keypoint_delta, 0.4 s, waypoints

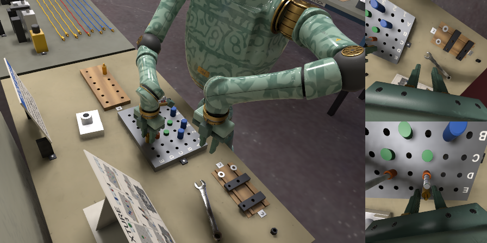R -51 769 701, -1 100 0, 74 1 -67, 30. L 141 632 557, 1 100 0, 74 -1 -67, 28. Base. Camera 1681, 7 69 72, 99 -10 0

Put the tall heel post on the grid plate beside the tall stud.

R498458504500500500500500500 L500500500 B500500500
